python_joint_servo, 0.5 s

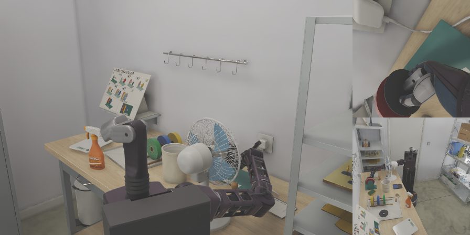R joints 6 70 19 71 -96 50 -55, 512 -608 112, 98 20 3, 11 -41 -90, 51, tips 13 8 104, 20 71 106, 6 71 106, -9 34 52, -18 33 47. Torso joints 620. Base. Camera -729 211 783, 88 -37 -31, -40 -92 -1
arm.servo_j([0.103, 1.220, 0.331, 1.233, -1.684, 0.873, -0.954])
arm.gripper.move(0.051)
arm.move_thumb(0.013, 0.008, 0.104)
arm.move_index(0.020, 0.071, 0.106)
arm.move_middle(0.006, 0.071, 0.106)
arm.move_ring(-0.009, 0.034, 0.052)
arm.move_little(-0.018, 0.033, 0.047)
torso.move(0.620)
base.move(0.000, 0.000, 0.000)

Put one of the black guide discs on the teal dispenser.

arm.servo_j([-0.008, 1.141, 0.388, 1.483, -2.179, 0.776, -0.326])
arm.gripper.move(0.050)
arm.move_thumb(0.013, 0.007, 0.104)
arm.move_ring(-0.009, 0.034, 0.055)
arm.move_little(-0.018, 0.033, 0.050)
